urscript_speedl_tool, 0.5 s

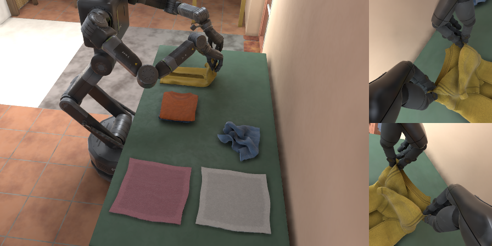R 177 955 1462, 5 100 1, 92 -5 39, 0, tips 13 40 124, 21 49 125, 4 50 126, -13 46 122, -28 49 109. L 191 955 1604, 5 100 -3, -80 6 60, 0, tips 15 -39 124, 22 -51 126, 4 -50 127, -12 -47 122, -28 -49 110. Base. Camera 1878, 1 68 73, 100 -2 0

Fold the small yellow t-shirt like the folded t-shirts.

speedl(in_tool([0.050, -0.089, -0.073, -0.10, 0.00, -0.02]), a=5) # right
rq_move(255) # right
set_thumb([0.000, 0.000, 0.000]) # right
set_index([0.000, 0.000, 0.000]) # right
set_middle([0.000, 0.000, 0.000]) # right
set_ring([0.000, 0.000, 0.000]) # right
set_little([0.000, 0.000, 0.000]) # right
speedl(in_tool([0.055, 0.085, -0.072, 0.09, -0.01, 0.01]), a=5) # left
rq_move(254) # left
set_thumb([0.000, 0.000, 0.000]) # left
set_index([0.000, 0.000, 0.000]) # left
set_middle([0.000, 0.000, 0.000]) # left
set_ring([0.000, 0.000, 0.000]) # left
set_little([0.000, 0.000, 0.000]) # left
set_base([0.000, 0.000, 0.000])
